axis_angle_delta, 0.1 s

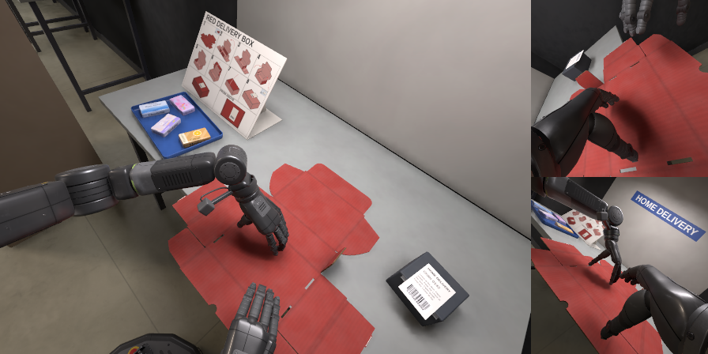R 372 -76 91, 48 26 -84, 74 40 54, 96, tips 15 -12 123, 21 106 124, 4 106 126, -13 107 122, -28 104 102. L 528 47 34, 0 0 -100, -18 98 0, 96, tips 15 12 123, 21 -106 124, 4 -106 125, -13 -107 122, -28 -104 102. Base. Camera 295 -118 635, 50 38 -78, 71 -70 11

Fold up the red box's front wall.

right position: -1.2 1.0 -4.4; rotation: 0.35 -0.74 -0.57 3.1; thumb: 0.0 0.0 0.0; index: 0.0 0.0 0.0; middle: 0.0 0.0 0.0; ring: 0.0 0.0 0.0; little: 0.0 0.0 0.0
left position: 0.4 0.0 -0.8; rotation: 0.01 0.00 -1.00 4.1; thumb: 0.0 0.0 0.0; index: 0.0 0.0 0.0; middle: 0.0 0.0 0.0
base: 0.0 0.0 0.0
